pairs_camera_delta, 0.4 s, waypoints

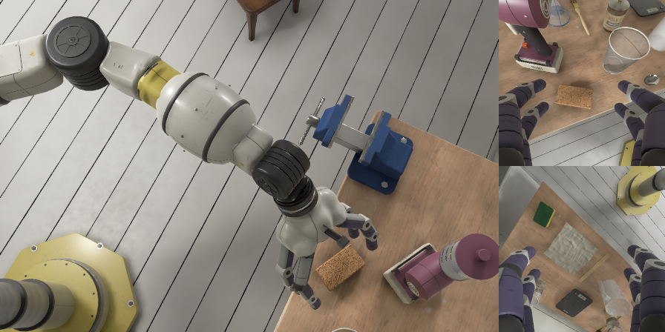R -112 828 776, 0 29 96, -28 -92 28, 202, tips 29 -117 235, 29 116 235, -29 116 235, -29 -116 235. L 196 229 1140, 41 66 63, -73 65 -22, 162, tips 29 94 234, 29 -94 235, -29 -94 235, -29 94 235. Camera 1251, 0 -29 -96

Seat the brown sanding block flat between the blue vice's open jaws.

R: position x=+0 y=+0 z=+0 rotation rx=+0.2 ry=+0.0 rz=+0.0 | L: position x=+12 y=-7 z=+1 rotation rx=+0.4 ry=+0.8 rz=-1.3 grip=+1 thumb thumb_x=+0 thumb_y=+0 thumb_z=+0 index index_x=+0 index_y=+0 index_z=+0 middle middle_x=+0 middle_y=+0 middle_z=+0 ring ring_x=+0 ring_y=+0 ring_z=+0
